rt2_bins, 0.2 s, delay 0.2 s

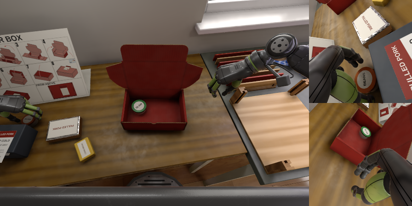R 435 -250 944, -1 0 -100, 4 100 0, 21, tips 15 28 124, 24 64 125, 7 65 125, -10 40 66, -21 39 60. L 384 539 835, 0 -1 -100, -21 98 -1, 71, tips 15 -3 125, 24 -90 126, 6 -89 125, -10 -40 66, -22 -39 59. Base. Head 0 57. Camera 92 1 1407, 54 0 -84, 0 -100 0

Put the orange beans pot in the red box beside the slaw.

0 128 128 128 128 128 128 199 128 128 128 128 128 128 128 128 128 128 128 128 128 128 128 129 128 127 128 128 128 98 128 126 128 128 130 128 128 130 128 128 128 128 128 128 128 128 128 128 128 128
